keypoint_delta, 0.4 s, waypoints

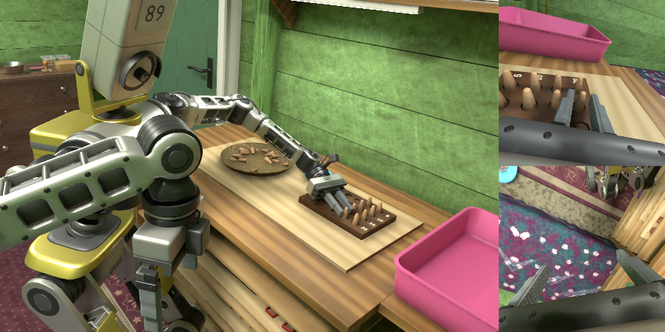R -79 382 399, 0 100 0, 23 0 97, 110. L 310 582 953, 43 30 -85, -89 -1 -45, 25. Base. Camera 636, 3 43 90, 100 -6 0

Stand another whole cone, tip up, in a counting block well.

R500500500 L441466569512507506495541518 B500500500
